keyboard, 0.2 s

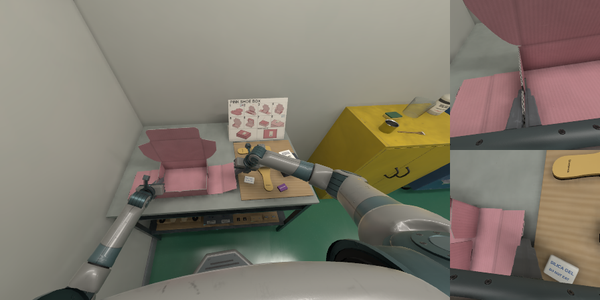R 65 795 484, -34 92 19, 94 33 6, 0. L -389 814 444, -5 66 75, 100 -1 7, 2. Base. Head -8 50. Camera 836, 0 77 64, 100 0 0

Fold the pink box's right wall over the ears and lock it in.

R> a14 r28 s2 i2 L> d1 j1 x2
